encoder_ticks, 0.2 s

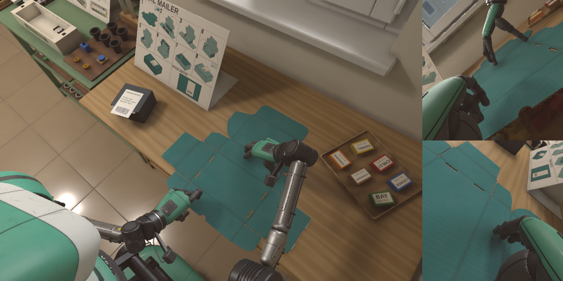R joints 63 10 -32 55 66 -85 -67, 609 -57 21, 0 0 -100, 4 100 0, 96, tips 15 -12 123, 21 106 124, 4 106 125, -13 107 122, -28 104 102. L joints 7 28 -58 133 -44 -76 62, 377 27 8, 44 -1 -90, -90 2 -44, 29, tips 16 -16 107, 16 -77 108, 6 -44 75, -10 -40 66, -21 -39 59. Torso joints 205. Base. Camera 257 -258 870, 33 39 -86, 66 -75 -9
2763,2164,1685,2677,2793,1077,1289,96,15,-12,123,21,106,124,4,106,125,-13,107,122,-28,104,102,2122,2366,1383,3565,1549,1183,2756,29,16,-16,107,16,-77,108,6,-44,75,-10,-40,66,-21,-39,59,205,0,0,2048

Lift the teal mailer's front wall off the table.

2755,2160,1684,2660,2789,1095,1275,96,15,-12,123,21,106,124,4,107,125,-13,107,122,-28,104,102,2112,2380,1379,3529,1512,1224,2804,30,16,-16,107,16,-78,109,7,-44,74,-11,-40,66,-21,-39,59,205,0,0,2048
